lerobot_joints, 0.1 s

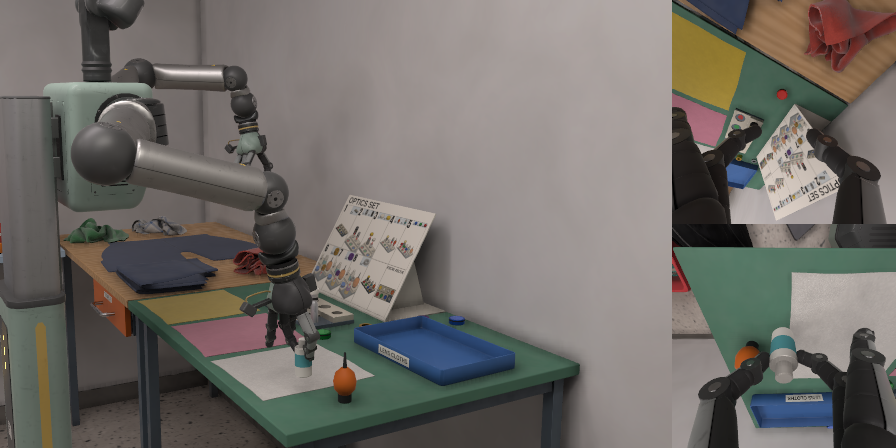R joints 96 120 -113 119 -61 -9 -9, 273 -559 94, 24 2 -97, -8 100 0, 26, tips 0 -23 144, 23 85 143, 0 20 146, -23 85 143. L joints 121 50 -116 97 -73 23 -18, 573 276 306, 10 -20 -97, 91 42 1, 51, tips 0 35 145, 23 -102 129, 0 -34 147, -23 -102 129. Torso joints 782. Base. Camera -376 -1784 566, 50 85 -17, 86 -51 0
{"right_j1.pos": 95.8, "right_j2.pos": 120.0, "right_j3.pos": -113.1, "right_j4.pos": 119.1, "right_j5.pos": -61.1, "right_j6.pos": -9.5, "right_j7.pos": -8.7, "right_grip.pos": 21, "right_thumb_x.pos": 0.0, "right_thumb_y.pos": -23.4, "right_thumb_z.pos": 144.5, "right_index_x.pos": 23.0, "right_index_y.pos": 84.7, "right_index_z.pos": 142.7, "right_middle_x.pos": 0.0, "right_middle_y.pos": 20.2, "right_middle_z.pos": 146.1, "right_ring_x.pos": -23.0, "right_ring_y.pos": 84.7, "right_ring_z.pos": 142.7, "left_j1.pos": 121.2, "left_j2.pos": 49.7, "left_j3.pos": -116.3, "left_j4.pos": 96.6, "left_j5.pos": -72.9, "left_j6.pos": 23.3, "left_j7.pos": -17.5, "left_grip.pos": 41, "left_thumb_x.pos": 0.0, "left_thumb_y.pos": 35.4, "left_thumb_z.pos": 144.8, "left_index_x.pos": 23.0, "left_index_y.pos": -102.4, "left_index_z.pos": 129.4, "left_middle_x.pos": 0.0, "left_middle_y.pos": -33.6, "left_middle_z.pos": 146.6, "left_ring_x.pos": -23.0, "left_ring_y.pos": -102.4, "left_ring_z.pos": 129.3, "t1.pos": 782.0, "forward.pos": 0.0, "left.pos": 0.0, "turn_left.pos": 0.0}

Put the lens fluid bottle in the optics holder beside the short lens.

{"right_j1.pos": 95.0, "right_j2.pos": 117.7, "right_j3.pos": -111.3, "right_j4.pos": 124.1, "right_j5.pos": -62.7, "right_j6.pos": -10.3, "right_j7.pos": -5.4, "right_grip.pos": 9, "right_thumb_x.pos": 0.0, "right_thumb_y.pos": -11.6, "right_thumb_z.pos": 140.2, "right_index_x.pos": 23.0, "right_index_y.pos": 89.2, "right_index_z.pos": 139.5, "right_middle_x.pos": 0.0, "right_middle_y.pos": 1.2, "right_middle_z.pos": 139.1, "right_ring_x.pos": -23.0, "right_ring_y.pos": 89.2, "right_ring_z.pos": 139.5, "left_j1.pos": 121.2, "left_j2.pos": 49.7, "left_j3.pos": -116.3, "left_j4.pos": 96.6, "left_j5.pos": -72.9, "left_j6.pos": 23.3, "left_j7.pos": -17.5, "left_grip.pos": 42, "left_thumb_x.pos": 0.0, "left_thumb_y.pos": 36.4, "left_thumb_z.pos": 144.8, "left_index_x.pos": 23.0, "left_index_y.pos": -102.0, "left_index_z.pos": 129.4, "left_middle_x.pos": 0.0, "left_middle_y.pos": -33.4, "left_middle_z.pos": 146.6, "left_ring_x.pos": -23.0, "left_ring_y.pos": -102.4, "left_ring_z.pos": 129.3, "t1.pos": 782.1, "forward.pos": 0.1, "left.pos": 0.0, "turn_left.pos": 0.0}
